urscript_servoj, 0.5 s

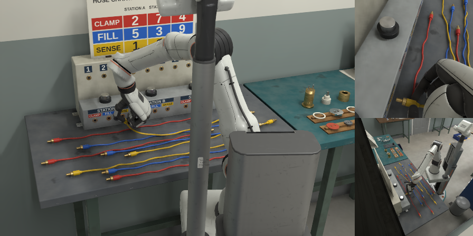R joints -45 20 99 -37 69 125, 527 386 31, 19 47 -86, 12 -88 -46, 0, tips 24 51 154, 26 81 156, 9 64 89, -14 62 79, -31 60 72. Torso joints 451. Base. Camera -1028 272 926, 87 -5 -49, -5 -100 2
servoj([-0.7845, 0.3547, 1.7254, -0.6451, 1.2077, 2.1856])
rq_move(254)
set_thumb([0.024, 0.051, 0.154])
set_index([0.026, 0.081, 0.156])
set_middle([0.009, 0.064, 0.089])
set_ring([-0.014, 0.062, 0.079])
set_little([-0.031, 0.060, 0.072])
set_torso([0.451])
set_base([0.000, 0.000, 0.0000])

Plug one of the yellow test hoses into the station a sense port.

servoj([-0.7711, 0.3826, 1.6844, -0.6405, 1.2152, 2.1656])
rq_move(255)
set_thumb([0.024, 0.059, 0.151])
set_index([0.027, 0.074, 0.152])
set_middle([0.009, 0.065, 0.088])
set_ring([-0.014, 0.062, 0.078])
set_little([-0.031, 0.060, 0.071])
